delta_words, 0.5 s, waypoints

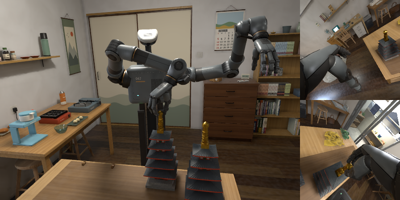R 34 309 867, 1 100 -1, -94 1 -34, 22, tips 17 28 123, 25 66 124, 6 65 124, -14 42 56. L 481 136 892, -1 100 0, 2 0 100, 96, tips 17 13 122, 29 -106 123, 6 -107 125, -18 -107 121. Base. Camera 681, -1 28 96, 100 4 0

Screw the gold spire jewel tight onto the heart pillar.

R left 1 down 1 ccw 52 open 12t500494500i500506500m500506501r500497509 L left 1 B500500500
